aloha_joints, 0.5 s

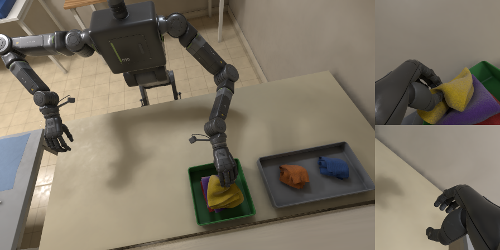R joints 58 100 -81 133 18 -29 73, 389 -367 167, 34 4 -94, 93 11 34, 47, tips 15 16 124, 21 78 125, 4 78 125, -13 78 121, -28 80 109. L joints 38 40 -39 86 1 -35 53, 665 299 134, 60 2 -80, -80 -3 -60, 6, tips 13 -40 123, 21 -60 126, 4 -62 126, -12 -56 123, -27 -55 109. Torso joints 325. Base. Camera 824 210 910, -50 -2 -87, 14 99 -10
[0.669, 0.697, -0.677, 1.494, 0.010, -0.612, 0.930, 0.06, 0.013, -0.040, 0.123, 0.021, -0.060, 0.126, 0.004, -0.062, 0.126, -0.012, -0.056, 0.123, -0.027, -0.055, 0.109, 1.008, 1.741, -1.410, 2.319, 0.317, -0.500, 1.271, 0.48, 0.015, 0.016, 0.124, 0.021, 0.078, 0.125, 0.004, 0.078, 0.125, -0.013, 0.078, 0.121, -0.028, 0.080, 0.109, 0.325, 0.000, 0.000, 0.000]

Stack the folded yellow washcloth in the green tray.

[0.732, 0.723, -0.743, 1.491, 0.182, -0.706, 0.855, 0.00, 0.019, -0.067, 0.110, 0.020, -0.040, 0.118, 0.005, -0.051, 0.121, -0.012, -0.050, 0.120, -0.027, -0.054, 0.109, 1.008, 1.741, -1.410, 2.319, 0.317, -0.500, 1.271, 0.49, 0.015, 0.016, 0.124, 0.021, 0.078, 0.125, 0.004, 0.077, 0.125, -0.013, 0.078, 0.122, -0.028, 0.079, 0.109, 0.325, 0.000, 0.000, 0.000]
